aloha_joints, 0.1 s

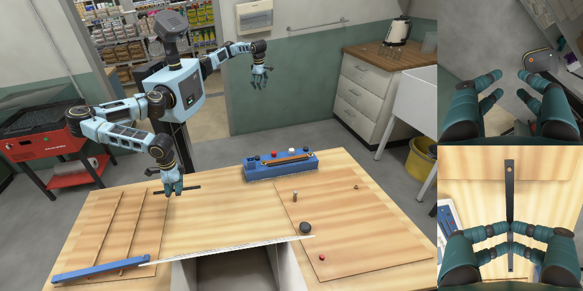R joints 65 122 -78 133 -87 75 74, 253 -454 140, -1 -1 -100, -46 89 -1, 0, tips 19 -8 109, 19 8 109, -19 8 109, -19 -8 109. L joints 94 86 -80 125 -82 101 -65, 363 339 233, 0 0 -100, -26 -97 0, 24, tips 18 20 131, 19 -20 131, -19 -19 131, -19 20 131. Torso joints 717. Base. Camera 721 -883 770, -40 70 -60, 90 40 -14
[1.637, 1.507, -1.403, 2.184, -1.430, 1.759, -1.142, 0.21, 0.018, 0.020, 0.131, 0.019, -0.020, 0.131, -0.019, -0.019, 0.131, -0.019, 0.020, 0.131, 1.142, 2.133, -1.369, 2.318, -1.526, 1.305, 1.299, 0.00, 0.019, -0.008, 0.109, 0.019, 0.008, 0.109, -0.019, 0.008, 0.109, -0.019, -0.008, 0.109, 0.717, 0.000, 0.000, 0.000]

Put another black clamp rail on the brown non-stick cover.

[1.637, 1.507, -1.403, 2.183, -1.429, 1.759, -1.143, 0.21, 0.018, 0.020, 0.131, 0.019, -0.020, 0.131, -0.019, -0.019, 0.131, -0.019, 0.019, 0.131, 1.117, 1.867, -1.269, 2.318, -1.573, 1.383, 1.559, 0.00, 0.019, -0.005, 0.107, 0.019, 0.003, 0.106, -0.019, 0.004, 0.106, -0.019, -0.004, 0.106, 0.717, 0.000, 0.000, 0.000]
